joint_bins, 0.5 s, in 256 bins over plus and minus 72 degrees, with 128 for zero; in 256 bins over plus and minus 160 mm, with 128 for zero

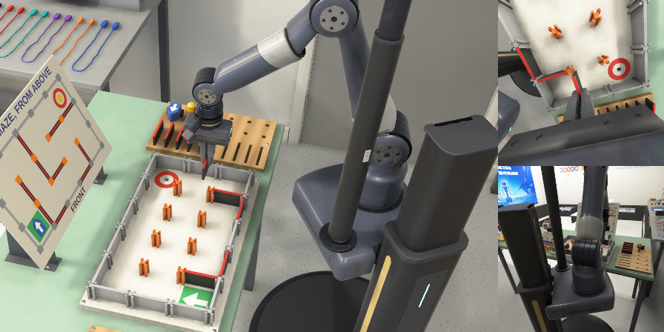R joints -64 33 95 0 52 -83, 244 379 115, 0 0 -100, 53 85 0, 5. Torso joints 507. Base. Camera -841 743 1168, 67 -30 -68, -35 -94 7

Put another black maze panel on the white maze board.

101 131 123 128 130 155 1 128 128 128 128
